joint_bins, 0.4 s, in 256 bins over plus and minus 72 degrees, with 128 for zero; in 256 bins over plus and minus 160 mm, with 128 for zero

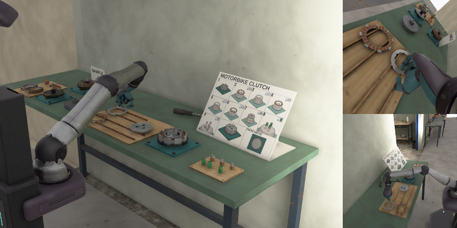R joints -9 61 30 35 2 81 -76, 648 281 39, 2 -14 -99, -17 98 -14, 13, tips 17 27 106, 18 66 107, 6 43 74, -10 40 66, -22 39 60. Torso joints 540. Base. Camera -635 -1314 787, 66 66 -36, 70 -71 0

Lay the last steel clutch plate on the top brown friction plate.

125 132 128 124 128 128 128 35 128 128 128 128 129 128 128 128 128 128 128 128 128 128 128 128 128 128 128
